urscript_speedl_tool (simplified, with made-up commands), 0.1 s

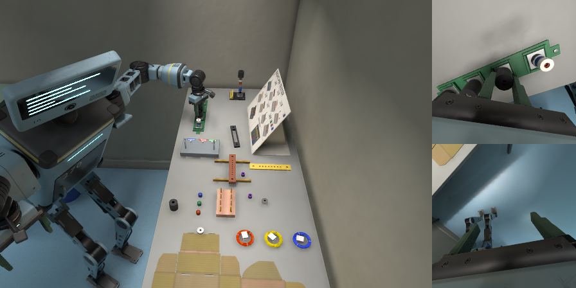R -496 706 410, 0 100 0, -45 0 -89, 110. L -95 933 1361, 1 100 1, -63 1 -78, 34. Base. Camera 983, 0 65 76, 100 0 0

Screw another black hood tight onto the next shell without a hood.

right: speedl(in_tool([0.000, 0.000, 0.000, 0.00, 0.00, 0.00]), a=5)
right: rq_move(0)
left: speedl(in_tool([0.001, 0.000, 0.000, -0.04, -0.06, 2.05]), a=5)
left: rq_move(186)
set_base([0.000, 0.000, 0.00])
